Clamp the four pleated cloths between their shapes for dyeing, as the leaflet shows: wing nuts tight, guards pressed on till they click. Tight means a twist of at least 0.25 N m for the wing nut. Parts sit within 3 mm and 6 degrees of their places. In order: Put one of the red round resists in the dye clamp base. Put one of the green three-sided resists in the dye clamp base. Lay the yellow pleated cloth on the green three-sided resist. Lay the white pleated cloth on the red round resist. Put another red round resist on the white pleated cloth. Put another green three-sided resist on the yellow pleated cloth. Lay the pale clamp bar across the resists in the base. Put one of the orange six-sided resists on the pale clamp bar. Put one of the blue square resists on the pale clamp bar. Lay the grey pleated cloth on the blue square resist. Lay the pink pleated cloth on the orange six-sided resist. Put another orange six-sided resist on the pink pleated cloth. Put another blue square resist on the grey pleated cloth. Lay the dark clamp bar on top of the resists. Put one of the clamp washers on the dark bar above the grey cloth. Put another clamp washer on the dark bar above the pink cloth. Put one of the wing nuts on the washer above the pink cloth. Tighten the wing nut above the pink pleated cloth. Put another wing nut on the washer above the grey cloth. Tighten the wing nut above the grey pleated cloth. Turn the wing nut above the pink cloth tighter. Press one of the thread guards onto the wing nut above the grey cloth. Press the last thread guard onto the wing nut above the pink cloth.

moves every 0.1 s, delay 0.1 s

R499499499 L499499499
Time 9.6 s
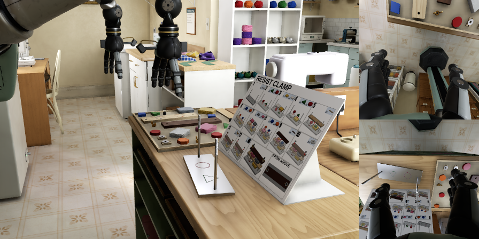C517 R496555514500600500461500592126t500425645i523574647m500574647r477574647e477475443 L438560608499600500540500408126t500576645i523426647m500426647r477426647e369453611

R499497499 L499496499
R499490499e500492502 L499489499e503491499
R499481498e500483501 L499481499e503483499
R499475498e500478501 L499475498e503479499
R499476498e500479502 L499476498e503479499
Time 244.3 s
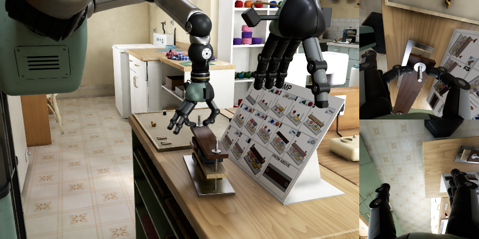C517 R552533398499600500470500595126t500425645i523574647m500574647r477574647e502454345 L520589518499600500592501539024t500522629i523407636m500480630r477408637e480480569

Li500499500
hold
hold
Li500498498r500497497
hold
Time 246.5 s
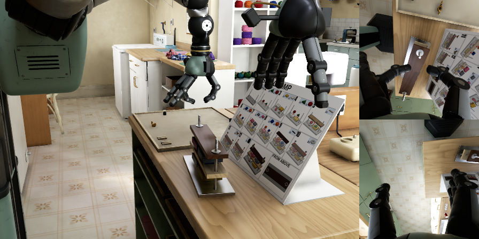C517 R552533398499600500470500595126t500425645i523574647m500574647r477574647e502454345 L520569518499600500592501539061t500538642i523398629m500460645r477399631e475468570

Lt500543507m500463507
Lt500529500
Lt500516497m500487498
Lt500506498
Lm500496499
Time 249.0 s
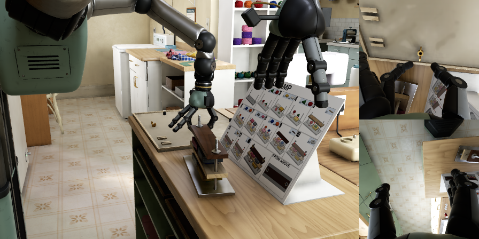C517 R552533398499600500470500595126t500425645i523574647m500574647r477574647e502454345 L522604554493600498595507530033t500532645i523398629m500481647r477400631e470489581

Lt500487500
Lt500497499i500501501m500505499r500498498
Lt500496498i500504504m500509497r500501501
Lt500497500i500499500m500499500r500498498
L499500500t500497500m500500499
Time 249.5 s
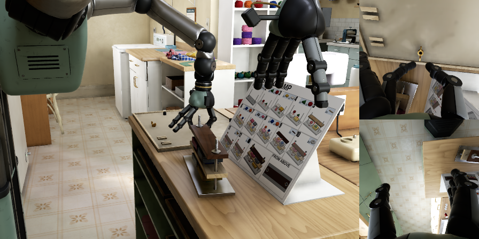C517 R552533398499600500470500595126t500425645i523574647m500574647r477574647e502454345 L522603554493600498595507530017t500522644i523399631m500488645r477401632e470489580

L498505500t500500501m500495501
L497512500500501500500t500498500m500497501r500497497
L497517500t500498500r500496496
L499518500
L499514500
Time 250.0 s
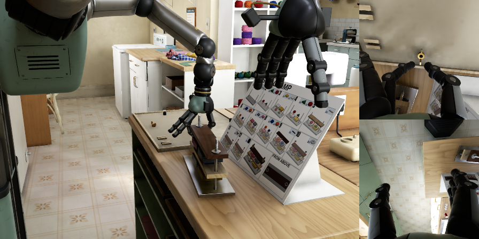C517 R552533398499600500470500595126t500425645i523574647m500574647r477574647e502454345 L521610554492600498595508530019t500520645i523399631m500483647r477401632e472494580

L499507500
L498503500
hold
hold
hold
Lt500498500m500502500r500497497
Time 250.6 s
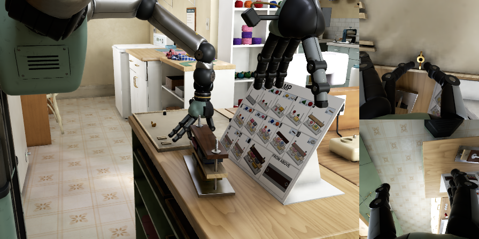C517 R552533398499600500470500595126t500425645i523574647m500574647r477574647e502454345 L521612554493600498595507530018t500519645i523399631m500483647r477401632e472495579

Lt500495500m500505500
hold
Lt500495500m500505500
Lt500495500m500505500
Lt500495500m500505500
Lt500495500m500505500
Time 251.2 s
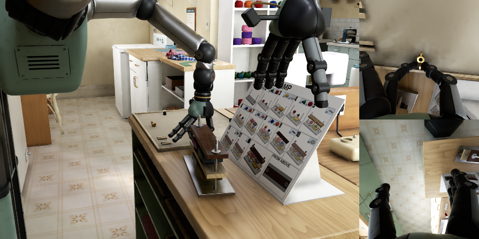C517 R552533398499600500470500595126t500425645i523574647m500574647r477574647e502454345 L521613554493600498595508530004t500512645i523399631m500490647r477401633e472495579

Lt500495500m500505500
Lt500499500m500502499
Lt500497498i500500499m500507496r500497497
Lt500494497i500503502m500512494r500501500
Lt500492496i500506505m500513494r500504503
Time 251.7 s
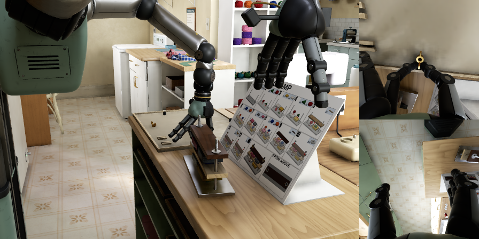C517 R552533398499600500470500595126t500425645i523574647m500574647r477574647e502454345 L521613554493600498595508530000t500510645i523401633m500493646r477402634e472495579

Li500506505r500505504
L499498500i500505504r500504503
L499493500i500504503r500502502
L499485499r500502501
L499471497500502500500
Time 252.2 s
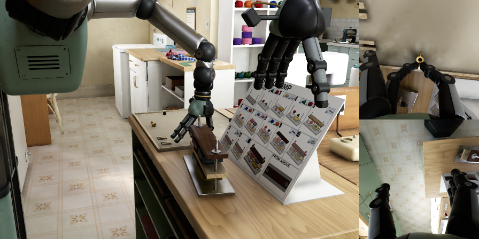C517 R552533398499600500470500595126t500425645i523574647m500574647r477574647e502454345 L521608554493600498595508529000t500510644i523410639m500493646r477411640e471493580

L498459494500506500500i500502501r500502501
L497451486500514500500r500504502e497469498
L494450477500522500500r500505503e500465493
L494453469500530500500i500502501r500505503
L493460466500534501500i500504502r500505502
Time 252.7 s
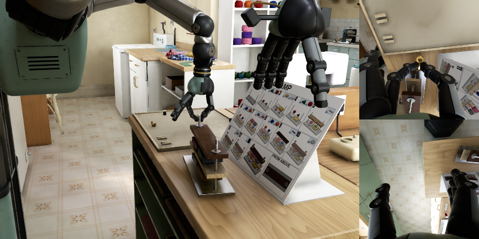C517 R552533398499600500470500595126t500425645i523574647m500574647r477574647e502454345 L520585544493600500600507498000t500510644i523412640m500493646r477415642e469477579

L493466464500535501500
L493468463500536500500t500492497i500504502r500502501
L493471466500535500500i500504502r500504502
L493473467500533501500
L493481471500529501500i500504502r500503501e509482481
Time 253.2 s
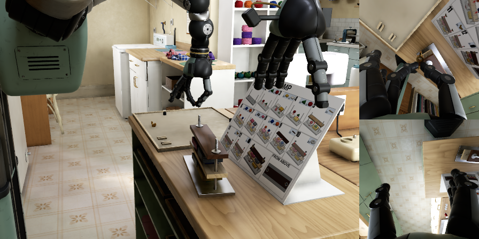C517 R552533398499600500470500595126t500425645i523574647m500574647r477574647e502454345 L517569526494600505577508437000t500510645i523418643m500493646r477421645e473464570

L495490478500522500500e508488484
L497501488500513500500
L498507496499505500500
L498506500i500502501
hold
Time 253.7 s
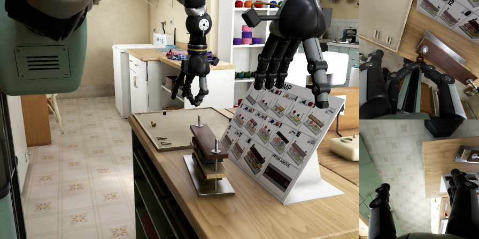C517 R552534398499600500470500595126t500425645i523574647m500574647r477574647e502454345 L515568519495600506561508421000t500510645i523420645m500493646r477422645e476462566

hold
hold
L502505496
L504511493
L503512495
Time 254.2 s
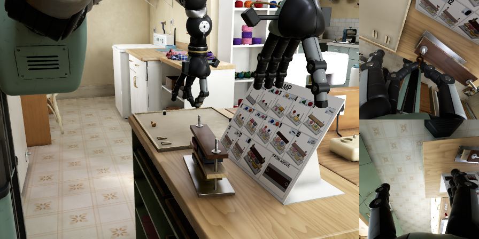C517 R552533398499600500470500595126t500425645i523574647m500574647r477574647e502454345 L516571517495600506562508422000t500509645i523422645m500493646r477422645e478464564

L501509499
L498507500
L497505500
L498503500
L499503501
